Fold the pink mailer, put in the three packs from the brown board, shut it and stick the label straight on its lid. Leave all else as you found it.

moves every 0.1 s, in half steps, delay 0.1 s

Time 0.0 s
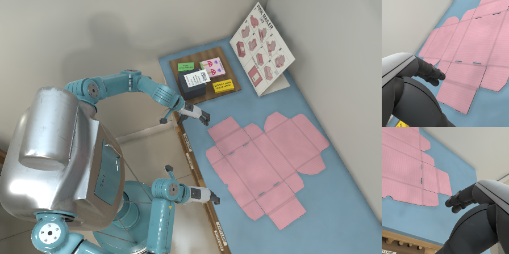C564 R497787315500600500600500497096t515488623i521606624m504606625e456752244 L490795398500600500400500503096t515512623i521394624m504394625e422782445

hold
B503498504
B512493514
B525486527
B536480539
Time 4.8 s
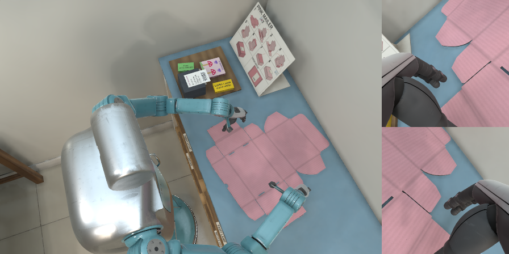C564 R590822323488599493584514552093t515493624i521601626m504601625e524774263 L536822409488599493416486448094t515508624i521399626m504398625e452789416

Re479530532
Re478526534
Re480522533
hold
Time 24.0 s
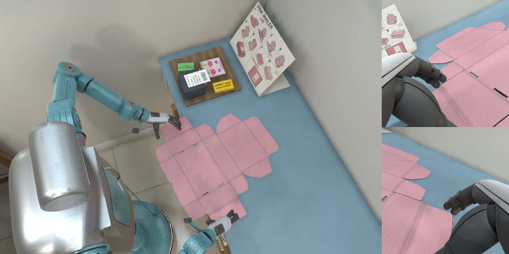C564 R516825303504592538593482532092t515494624i521600626m504601625e442800225 L459825403527592472407517468093t515507624i521399625m504399625e363755434

R502562501i500501500 L503562503
R503548503 L504548501
R501526503 L502524501
L500508500
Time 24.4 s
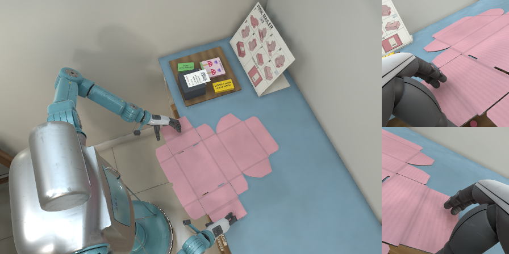C564 R516835303504593538593483532093t515493624i521601626m504601625e439801226 L460835403527593473407517468093t515507624i521399625m504399625e363763431

hold
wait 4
R498498499
hold
hold
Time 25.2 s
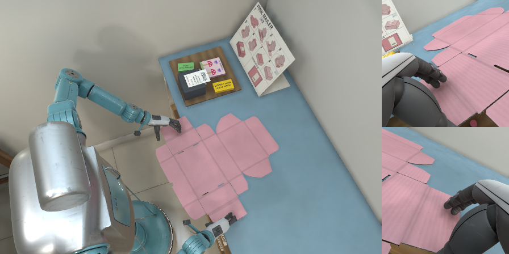C564 R516835303504592538593482532093t515493624i521601626m504601625e439801226 L460835403527593473407517468093t515507624i521399625m504399625e363763431

hold
R513502511 L515500510
R521500523 L531500521
R507500531 L538500528
R485500528 L537500527
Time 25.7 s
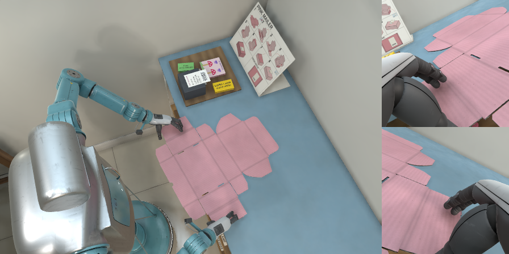C564 R519835306504593538593483532093t515493624i521601626m504601625e442802230 L464835406526593473407517468093t515507624i521399625m504399625e367764432

R483500517 L535500527
R491498505 L535500527
R492500499 L536500529
R487498495 L534500528
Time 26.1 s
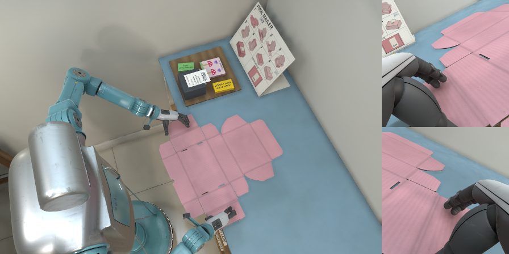C564 R516835309504592538593483532093t515493624i521601626m504601625e439803232 L472835412526593473407517468093t515507624i521399625m504399625e373764433

R487494495 L531498530
R491490496 L530498527
R494486498 L521500519
R496478499 L506498507
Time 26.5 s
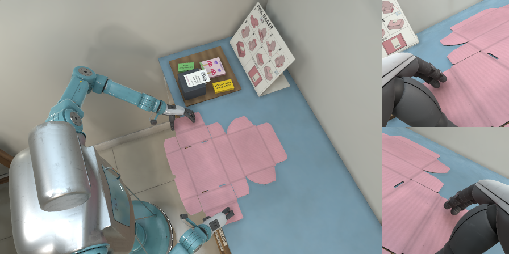C564 R513833308504593538593482532093t515493624i521601626m504601625e438803230 L478835417526593473407517468093t515507624i521399625m504399625e379763434

R498470499 L488490497
R498464499 L479478494
R497462501 L483450493
R499462502 L491428496
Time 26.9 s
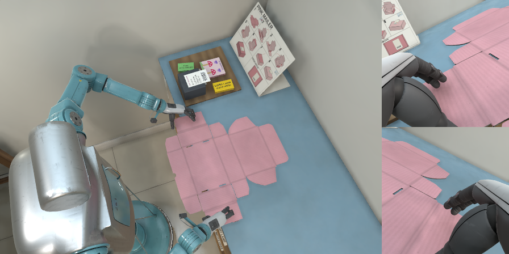C564 R513827308504592538593482532093t515493624i521601626m504601625e439802230 L476831417526593473407517468093t515507624i521399625m504399625e375760435

R500476500 L496446499
hold
R500500500
hold
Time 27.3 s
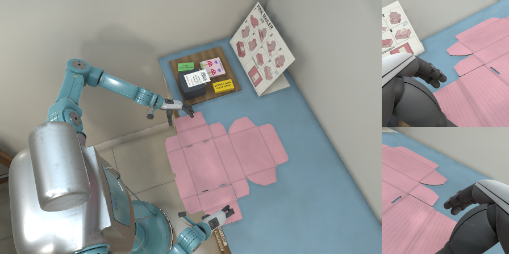C564 R513822308504592538593483532093t515493624i521601626m504601625e440802230 L475823417526593473407517468093t515507624i521399625m504399625e374755436

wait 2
L502498501
hold
L499500502
hold
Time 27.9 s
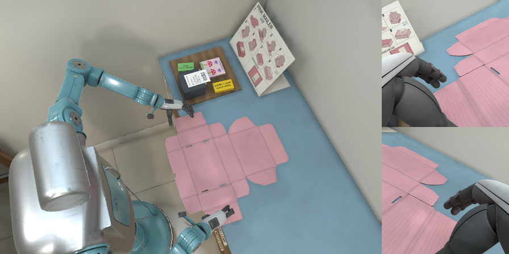C564 R513822308504592538593483532093t515493624i521601626m504601625e440802230 L475822417526593473407517468093t515507624i521399625m504399625e374755436

hold
hold
R520492493514504514500 L514492458494494500500e510518496
R537484487528510526500 L529484417490488498500e520544487
R547482484535512531500 L536482398488486497500
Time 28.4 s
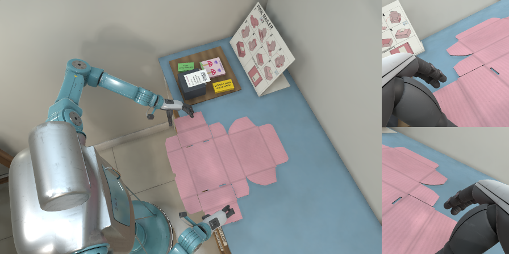C564 R515821308499590544595487529093t515493624i521601626m504601625e443801230 L477821411528592471408517465093t515507624i521399625m504399625e376759435

R545484485535512531500 L533488399488484497500
R545488485533512530500 L531492400486484497500
R545492485533510530500 L531496400487486495500
R545498485533510530500 L533498399489486496500e545576445
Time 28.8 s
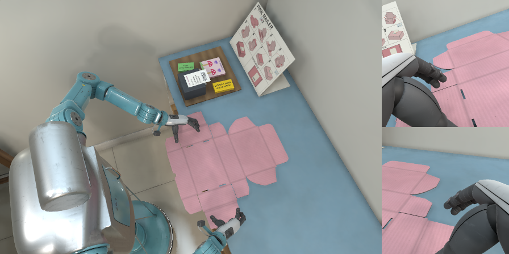C564 R524818305485574565598503519093t515493624i521601626m504601625e449799230 L484819390533588466413515453093t515507624i521399625m504399625e383776427

R545502485533510530500t500499500i500501500m500501500 L533502399488486497500t500501500i500498500m500499500
R544506487533510530500 L533506399488486497500
R541506488533510530500t500498499i500502499m500502500 L531512400488486497500t500503500i500498500m500497500
R541508488533512530500t500498499i500502499m500502500 L531516400488486497500i500499500e541558413
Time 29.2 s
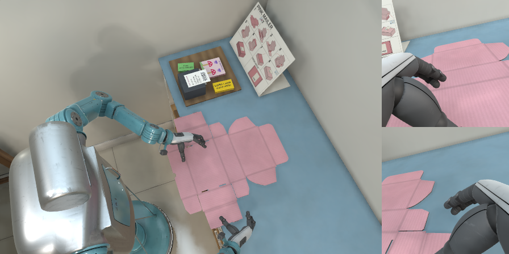C564 R533817303475551583596521516095t515492624i522602625m504602625e455798233 L492819368539584462419512443095t515508624i521397625m504398626e393791411

R542510486532512532500t500497499i500503499m500503500 L533522401488486497500t500503499i500498499m500497500e540548410
R541514488534512533500t500497499i500505498m500503500 L533526401488486497500i500497499m500497500e536544404
R539516489531512530500 L528528408488486497500t500502500e528536408
R522510494519508518500 L516518442493492497500
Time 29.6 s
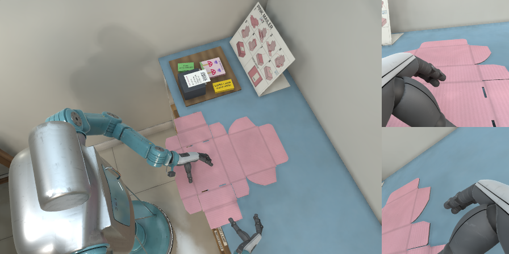C564 R542819301474522594590540516096t515489623i521602625m504605625e462795239 L499824347544580459425508434096t515511623i521395624m504394626e401800391

R507502498t500499500m500501500 L506506479
hold
hold
hold
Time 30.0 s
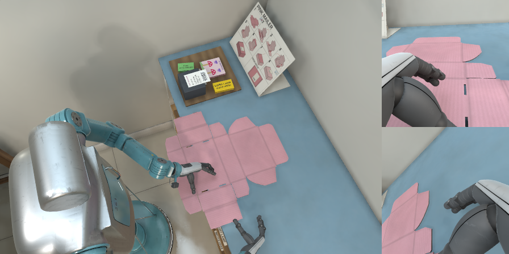C564 R544819301475515596589544516096t515487623i521601626m504606625e463795240 L500825342546579459427507432096t515512623i521394624m504394626e402801389

hold
B500507500
B500522500
B500537500
